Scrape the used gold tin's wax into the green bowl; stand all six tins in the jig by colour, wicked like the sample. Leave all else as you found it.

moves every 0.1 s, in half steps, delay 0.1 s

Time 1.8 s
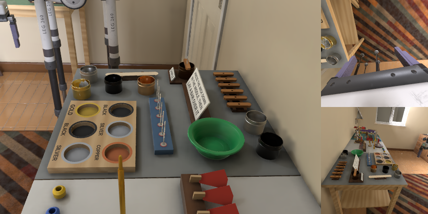C535 R383589455499600500403499477110e333551528

hold
R500496500
R500484500e500484500
R500468500e500466500
R500452500e500452500
R500444500e501448499
R500444500e501450499
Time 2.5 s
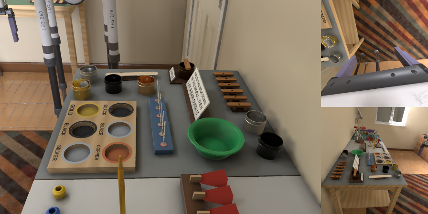C535 R383583455499600500403499477110e334545528

R500450500e501452499
R500456500e500456500
R500458500e500456500
R500458500e500456500
R500456500e500456500
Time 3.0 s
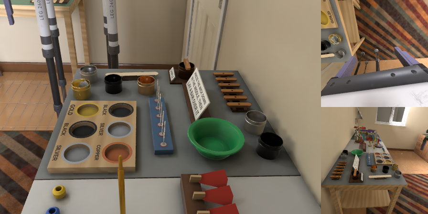C535 R383570455499600500403499477110e334533528

R500462500e500460500
R500476500e499470501
hold
hold
hold
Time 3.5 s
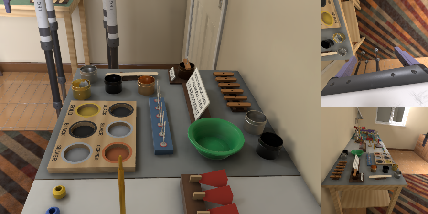C535 R383562455499600499403499477110e333524528

hold
hold
R521516499500500500470
R544536500500498500500
R569556501500496500500
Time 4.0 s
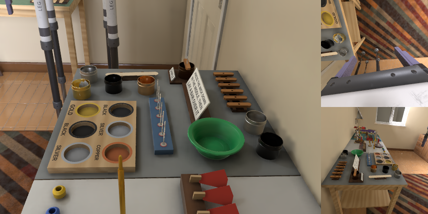C535 R385565455500600499403499477108e334525527

R581566502500496500500
R589572502500496500500
R589572502500496500500
R591572501501496499500
R589572502501496499500
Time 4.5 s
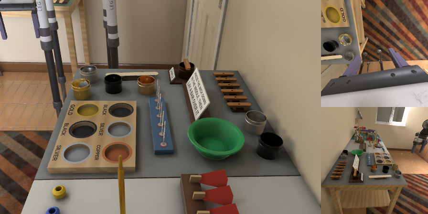C535 R406582455499600500404499473080e337530515

R589572502500496500500
R590574503499496499500
R589572502499496499500
R586572502500496500500
R579564500500496500500
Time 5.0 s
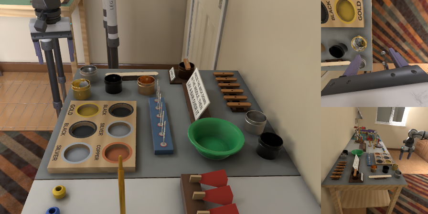C535 R429600455500600500405500470080e347537497

R569556501
R551540502500498497500
R534528501
R516514499
R506504500
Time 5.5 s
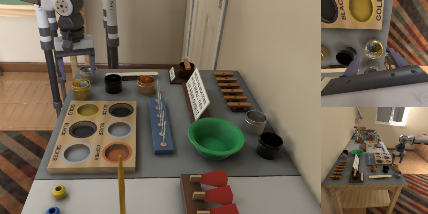C535 R442612455500600500405500468080e357544486

hold
hold
hold
R500518500
R500534500
R500546500
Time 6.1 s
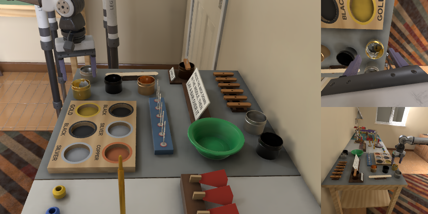C535 R443613455501600500405501468080e358545485

R500546500
R500540503
R501528501
R500514500
hold
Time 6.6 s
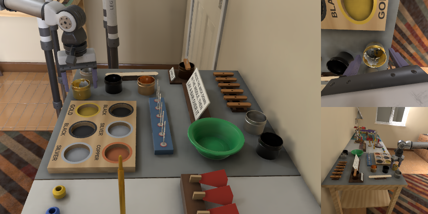C535 R443623456501600500405501468080e359550485

hold
R500500500499500501475
hold
hold
hold
hold
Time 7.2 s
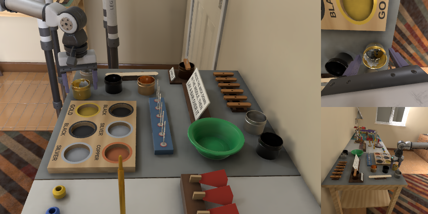C535 R443624455500600500405500468080e359550485

hold
hold
hold
R500500500500500500496
hold
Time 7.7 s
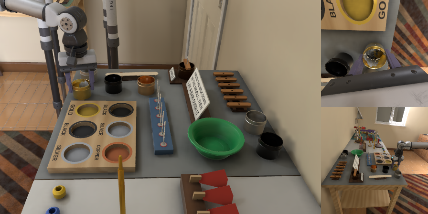C535 R443624455500600500405500468058e359550485

hold
R502480493
R508464482
R519462455
R528474430e539498469
R534484416
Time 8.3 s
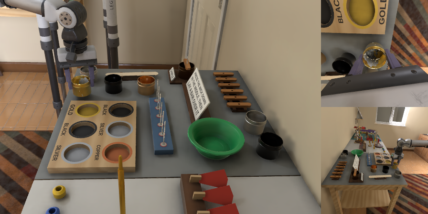C535 R444618451500600500405500468058e361547483

R534490416
R531494425500500500500
R526496437
R519498455
R511498471
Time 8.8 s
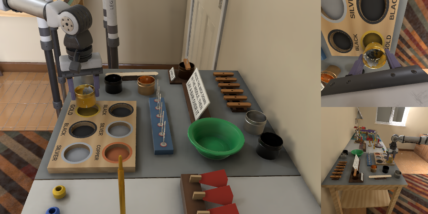C535 R452616432500600501405500468058e373547474

R505500485
hold
hold
hold
hold
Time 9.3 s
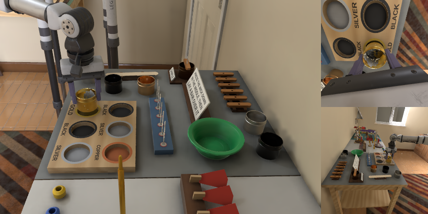C535 R454616428500600500405500468058e376547473

hold
R500512500
R500526500
R500532500
R500526500500500500516
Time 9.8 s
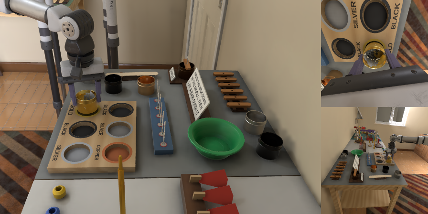C535 R454618428500600500405500468058e376548473

R500516500
hold
hold
R500500500
hold
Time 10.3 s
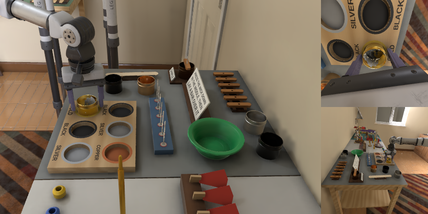C535 R454622428500600500405500468074e377550472

hold
hold
R500474500
R500446500
R499416499
R500404500
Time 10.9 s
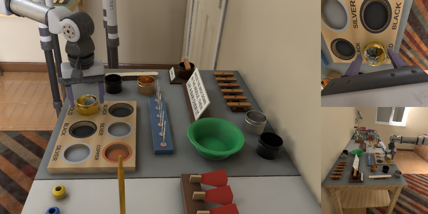C535 R454617428500600500405500468074e376548473

R500404500
R500418500
R501440499
R501460499
R500480500
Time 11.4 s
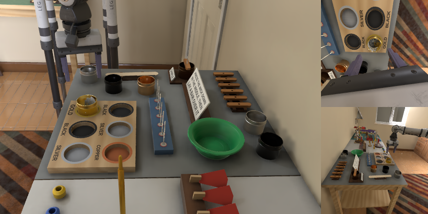C535 R454595428500600500405500468074e376537473

hold
hold
hold
hold
B500498503
B501495506
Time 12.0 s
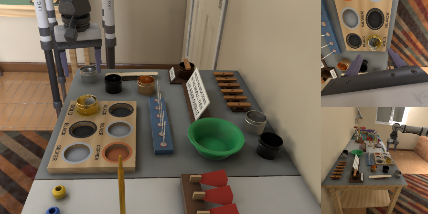C535 R454593428500600500405500468074e376535473

B502492509
B502489512
B503486515
B503484518
B504481521
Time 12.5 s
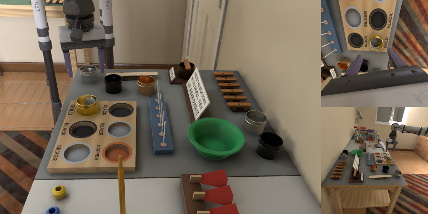C535 R456593428500600500407500464074e377535471

B504479524
B505476527
B506474530
B507471532
B507469535
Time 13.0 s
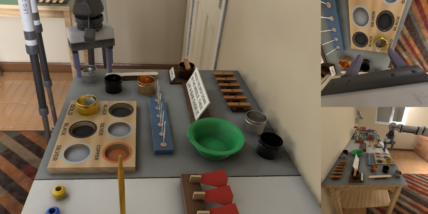C535 R462593428500600500410500456074e379535464

B507467537
B508466540
B508464542
B509462544
B509460545
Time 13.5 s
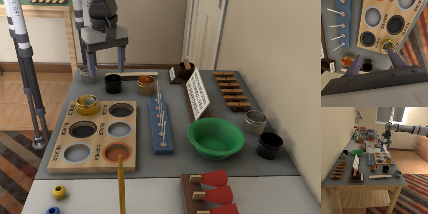C535 R472593430500600500417500444074e384535453

B510458547
B510457549
B511456551
B511455552
B511453553
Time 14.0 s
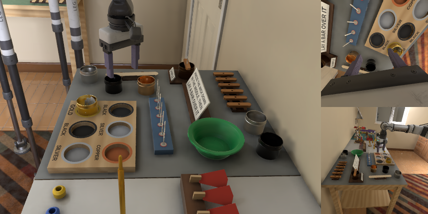C535 R482593433500600500428500431074e391535442

B511452553
B511452554
B512452555
B512452556
B512451556
